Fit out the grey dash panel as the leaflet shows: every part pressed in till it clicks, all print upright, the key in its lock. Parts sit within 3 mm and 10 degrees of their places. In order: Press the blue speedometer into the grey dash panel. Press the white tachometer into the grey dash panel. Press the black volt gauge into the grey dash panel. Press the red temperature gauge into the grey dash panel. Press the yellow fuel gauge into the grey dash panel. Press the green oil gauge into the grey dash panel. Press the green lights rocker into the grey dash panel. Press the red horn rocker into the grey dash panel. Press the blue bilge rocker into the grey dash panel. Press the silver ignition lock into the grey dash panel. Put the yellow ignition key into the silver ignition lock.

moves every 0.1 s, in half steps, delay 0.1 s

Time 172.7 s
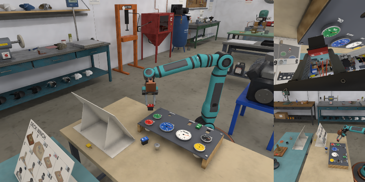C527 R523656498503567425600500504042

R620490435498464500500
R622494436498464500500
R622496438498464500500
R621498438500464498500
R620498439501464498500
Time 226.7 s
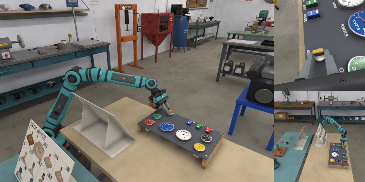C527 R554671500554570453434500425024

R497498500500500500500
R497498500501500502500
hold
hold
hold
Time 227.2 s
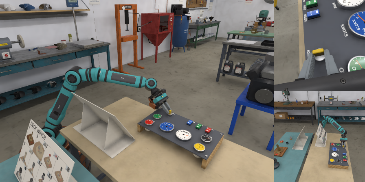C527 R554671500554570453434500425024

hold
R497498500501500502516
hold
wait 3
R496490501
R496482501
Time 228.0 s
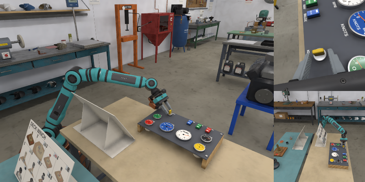C527 R554671500553570453434500425040

R491464505
R485446510499500498525
R476422518497500497500
R466404525496500495540
R457392530496500495522
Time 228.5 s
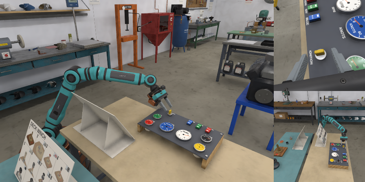C527 R552663501554570453434500425065

R451390532495500494522
R447390536495502494500
R442392537495502494503
R439394540
R437396540496500496500
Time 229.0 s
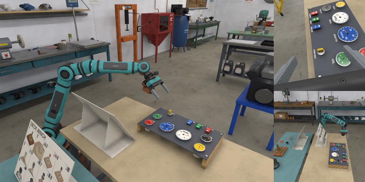C527 R541639509556566450434500425110

R437400540496500496500
R435402542498500494500
R441414539499500496500
R447428531497500497500
R460448522
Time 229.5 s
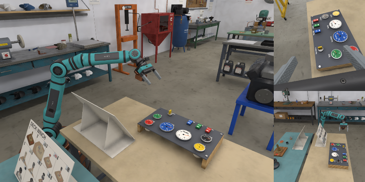C527 R528618518558563448434500425110

R474466515499500499500
R485480508
hold
R494494500
hold
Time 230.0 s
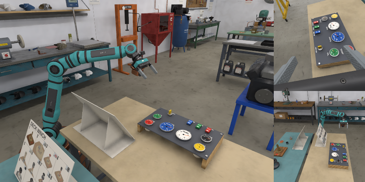C527 R523611521559562448434500425110

hold
hold
hold
hold
hold
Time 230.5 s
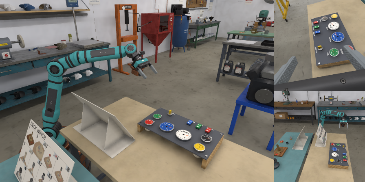C527 R523611521559562448434500425110

hold
hold
hold
hold
hold
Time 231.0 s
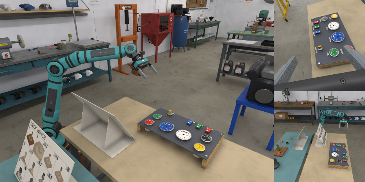C527 R523611521559562448434500425110

done
